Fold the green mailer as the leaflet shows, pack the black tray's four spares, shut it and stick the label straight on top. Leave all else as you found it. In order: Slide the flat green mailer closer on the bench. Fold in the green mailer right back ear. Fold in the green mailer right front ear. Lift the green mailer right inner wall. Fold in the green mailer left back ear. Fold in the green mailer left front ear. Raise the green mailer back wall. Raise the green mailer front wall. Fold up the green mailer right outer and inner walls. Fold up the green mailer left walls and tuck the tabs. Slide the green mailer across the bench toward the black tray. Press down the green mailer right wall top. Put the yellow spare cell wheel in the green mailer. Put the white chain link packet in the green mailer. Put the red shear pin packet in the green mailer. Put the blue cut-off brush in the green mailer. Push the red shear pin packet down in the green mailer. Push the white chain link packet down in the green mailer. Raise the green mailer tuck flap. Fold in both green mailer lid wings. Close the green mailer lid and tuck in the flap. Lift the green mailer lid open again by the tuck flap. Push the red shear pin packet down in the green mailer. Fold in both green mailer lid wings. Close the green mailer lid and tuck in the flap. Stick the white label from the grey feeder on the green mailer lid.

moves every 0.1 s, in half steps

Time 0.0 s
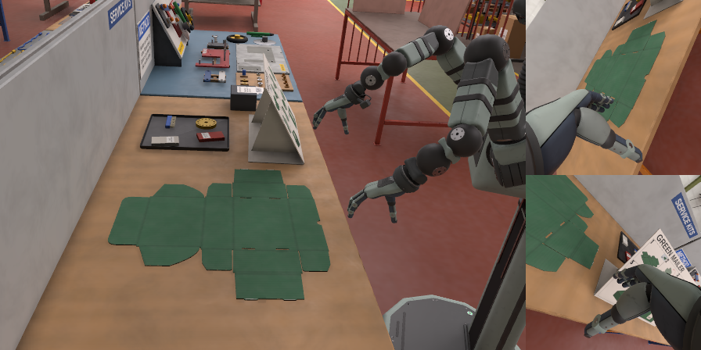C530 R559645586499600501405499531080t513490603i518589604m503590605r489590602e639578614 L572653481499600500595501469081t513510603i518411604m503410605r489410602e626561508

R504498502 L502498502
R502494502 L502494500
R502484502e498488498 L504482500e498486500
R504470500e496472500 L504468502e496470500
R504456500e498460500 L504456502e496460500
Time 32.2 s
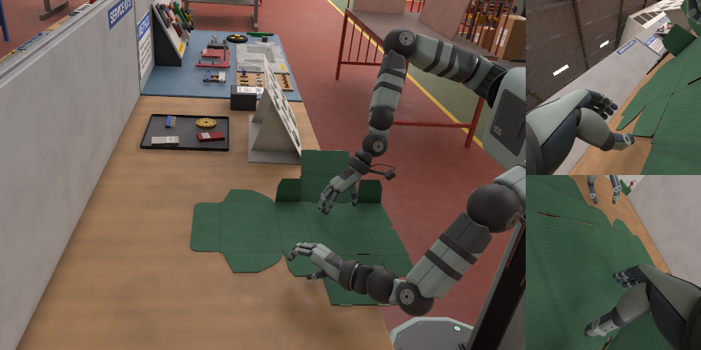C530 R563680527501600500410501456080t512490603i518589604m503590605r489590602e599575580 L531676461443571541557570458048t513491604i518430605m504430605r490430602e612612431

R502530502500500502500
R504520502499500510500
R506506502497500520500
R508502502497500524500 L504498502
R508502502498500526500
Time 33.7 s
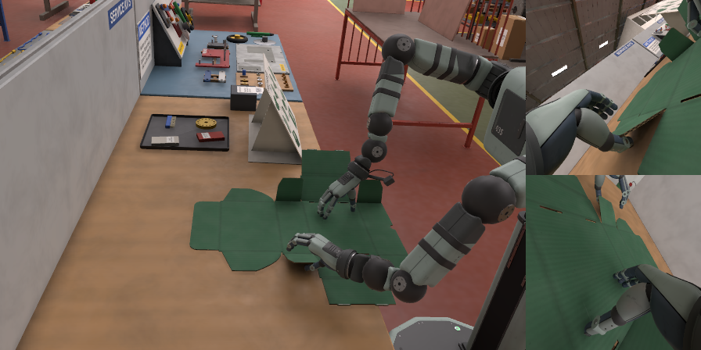C530 R563684527499600500410499457080t513491603i518589604m503591604r489590602e598579580 L531675470444572542558570457050t511493605i518430605m504430605r490430602e609610435

Rt501500500 L494454536494504492500t506497500
Rt500499500 L493456548494502492500
Rt499499500m501499503 L495464556496502494500
L494476562496504494500
Rm501499503 L492494564494504494500t501498500
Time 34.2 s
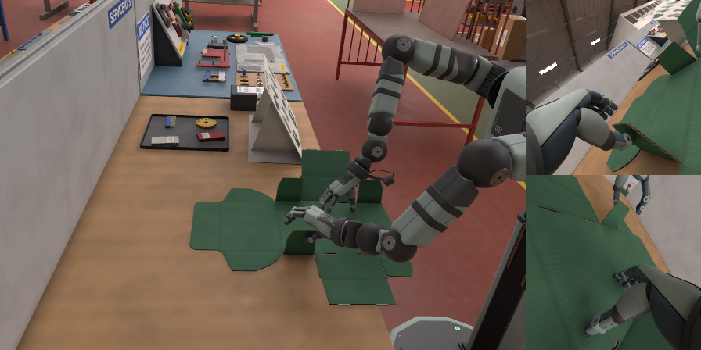C530 R562684527498600499410498457080t513490603i518589604m503590605r489590602e598580580 L530666484451577540560563452049t515492605i518430605m504430605r490430602e605595440

R506518504 L492510566494504494500
L494526560496504494500t500498500
L495538550496504494500
L496542536496502496500t500498500
L497538522496502496500t500499500
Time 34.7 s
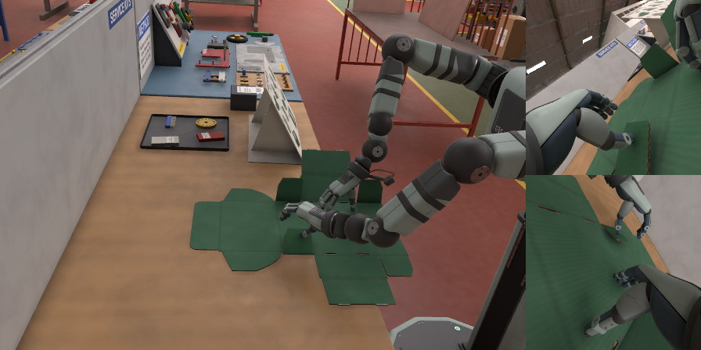C530 R562684527498600499410497457080t513490603i518589604m503590605r489590602e598580580 L529675498456581538562558447047t514490605i518430605m504430605r490430602e603598450

L497526510t499499500
L500512504t499500500
L500492504
Rm501499501 L498468506t499502500
L500440502t500502500
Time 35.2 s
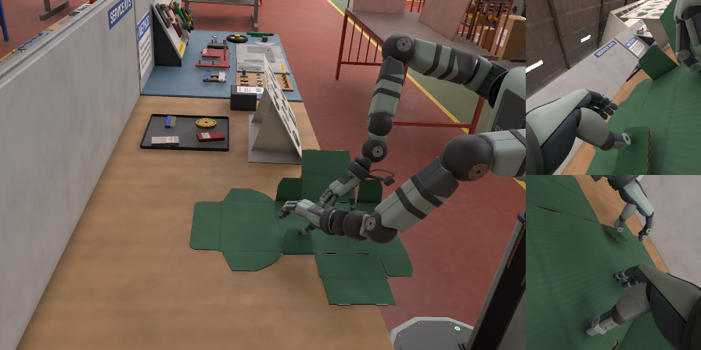C530 R562684527498600499410497457080t513490603i518589604m504589605r489590602e598580580 L529672499457582538562557447047t513490604i518430605m504430605r490430602e602598451

L508418494t500502500
L525416483e514414475
L544424469502502502500
L565452458504506504500
L581488451506508504500
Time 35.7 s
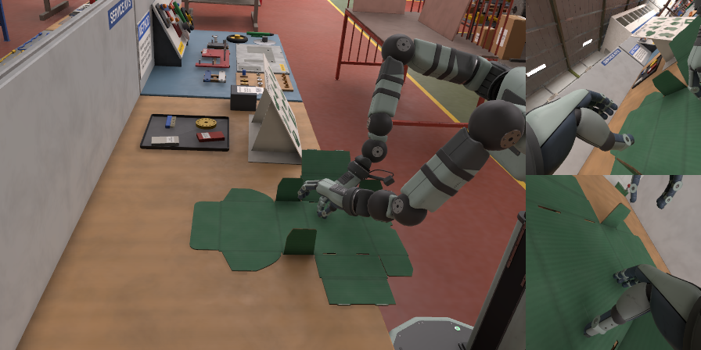C530 R562684527498600499410498457080t513490603i518589604m504590605r489590602e598580580 L541654492456580540559560446048t513491604i518430605m504430605r490430602e607577444

Rt499500500 L589510449506508504500
L591516449506508504500
L593518449506508504500e526526433
L593518449506510504500e539530418
Rm500500502 L593518449506510504500e554532409
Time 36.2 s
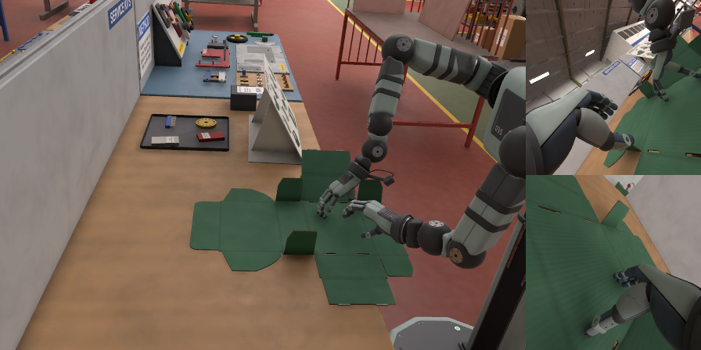C530 R562684527498600499410498457080t513490603i518589604m504590605r489590602e598580580 L566658477455576547552565445048t513491604i518430605m504430605r490430602e614581426

L593516449506508504500e563534412
L591518451506508504500e575536414
L589520453506510504500e581536423
L576538464506508504500e568550442
Re496508494 L553566479e536572470
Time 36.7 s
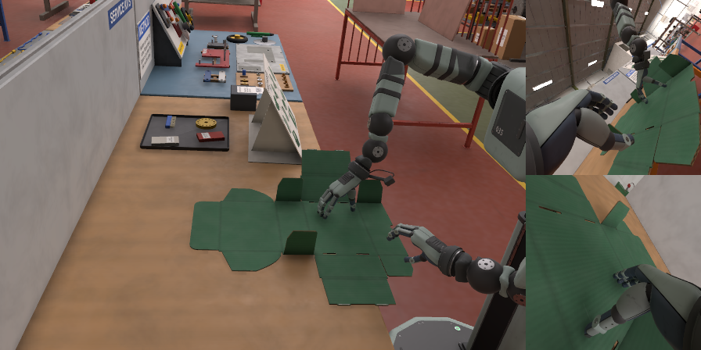C530 R563684527498600499410498457080t512490603i518589604m503590605r489590602e598580580 L589666465455571554545570445048t513491604i518430605m504430605r490430602e634591404

L531586492500502500500e514586493
Rm501499501 L514592503500502500500e502590508
L503570520e501570510
L499534542e495538512
L497498548e487504509
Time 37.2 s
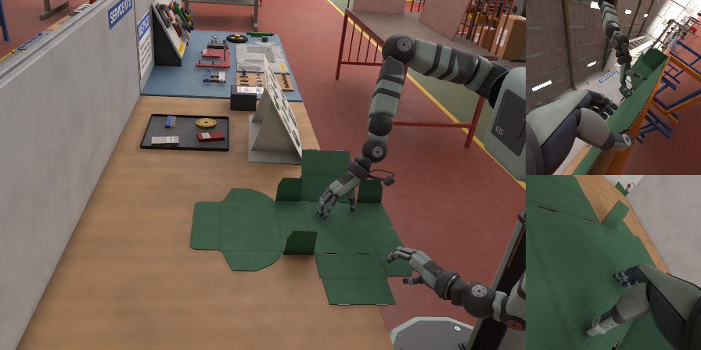C530 R562684527498600499410498457080t512489603i518589604m503589605r489590602e598580580 L592682470456571555545571445048t513491604i518430605m504430605r490430602e635611405

L495472542e488480503
Rm501500502 L496454534e494464496
Rt501500500 L494442530t501498500e500456492
Rm502500502 L494442534
L493450544
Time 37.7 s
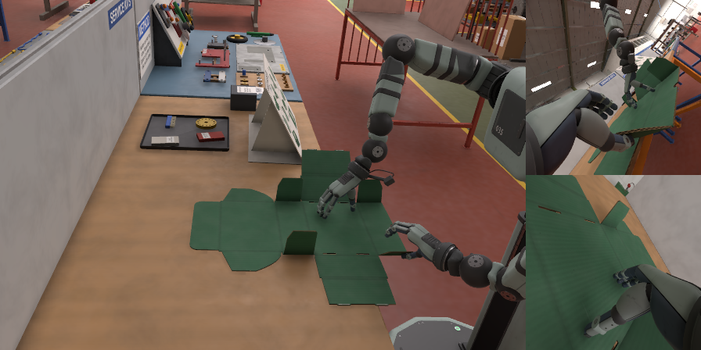C530 R562684527498600499410498457080t513490603i518589604m503590605r489590602e598580580 L591670478455571555545571445050t512492604i518430605m504430605r490430602e633602404

L493464554t501498501
L494478562
Rm501500501 L496496564t501496500
L496512564
L497526558
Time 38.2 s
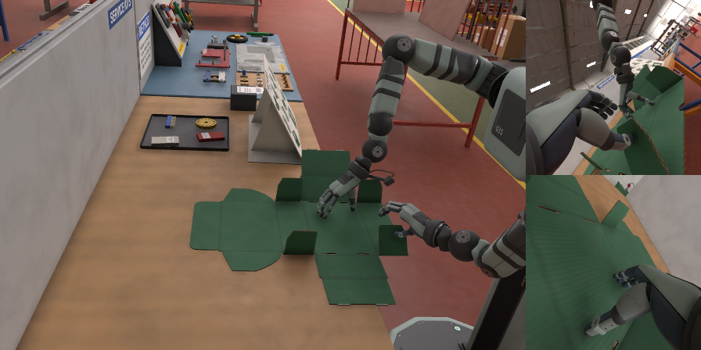C530 R562684527498600499410498457080t513489603i518589604m504590605r489590602e598580580 L590667496456571555545570445048t512491605i518430605m504430605r490430602e625603411

L497540548
L498542534
L499536520t501499500
L499524510t501500500
L500510506
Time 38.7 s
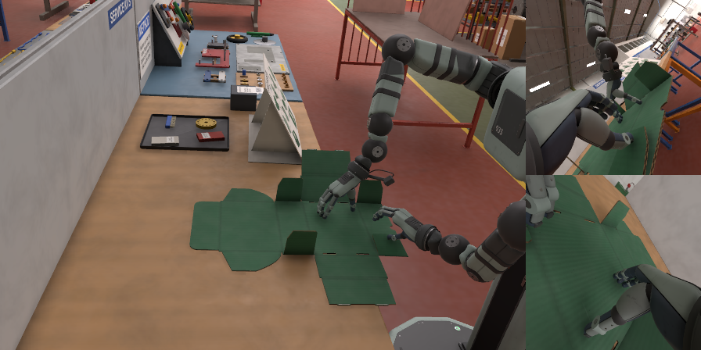C530 R562684527498600499410498457080t513489603i518589604m504590605r489590602e598580580 L590676503456571555545571445046t513489604i518430605m504430605r490430602e620613419

Rt499500500 L498486504t500501500
L498460506t500502500
L506436504t500502500
L520420503t500502500
L526420502
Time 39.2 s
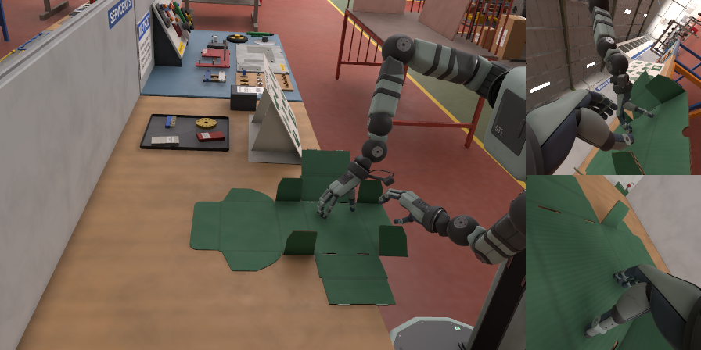C530 R562684527498600499410498457080t513489603i518589604m504590605r489590602e598580580 L592663503456571555545570445048t513491604i518430605m504430605r490430602e621604415

L526430500
L520454499
L508482498
Rm500500502
hold
